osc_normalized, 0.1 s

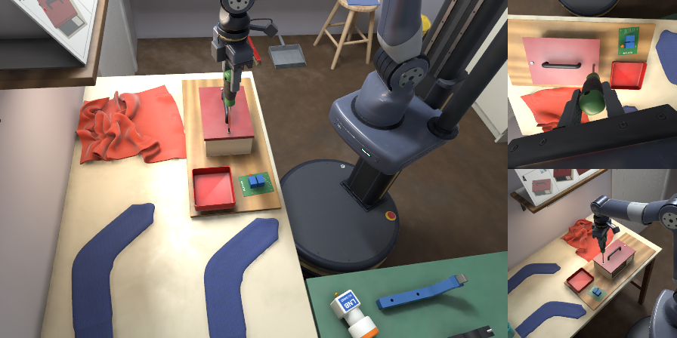R 490 -160 285, 0 -1 -100, 10 100 -1, 32. Base. Camera 857 418 843, -38 -47 -80, -83 55 8

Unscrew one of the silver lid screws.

[0.003, 0.001, -0.004, 0.000, -0.001, 0.278, 0.99, 0.000, 0.000, 0.000]
